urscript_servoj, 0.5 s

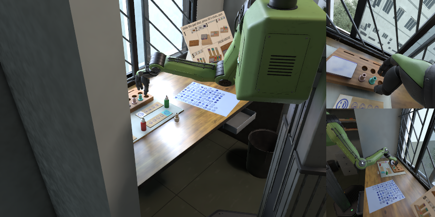R joints 7 31 95 -75 54, 511 -424 844, 7 -3 -100, 64 -76 7, 36, tips 15 22 124, 23 72 126, 6 72 125, -10 40 66. Torso joints 740. Base. Camera 215 738 1552, 14 -81 -57, -99 -16 -2
servoj([0.1254, 0.5447, 1.6636, -1.3113, 0.9481])
rq_move(160)
set_thumb([0.015, 0.022, 0.124])
set_index([0.023, 0.072, 0.126])
set_middle([0.006, 0.072, 0.125])
set_ring([-0.010, 0.040, 0.066])
set_torso([0.740])
set_base([0.000, 0.000, 0.0000])

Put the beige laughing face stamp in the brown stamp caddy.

servoj([-0.1341, 0.6033, 1.9433, -1.2727, 0.9499])
rq_move(159)
set_thumb([0.015, 0.021, 0.124])
set_index([0.023, 0.073, 0.126])
set_base([0.000, 0.000, 0.0001])
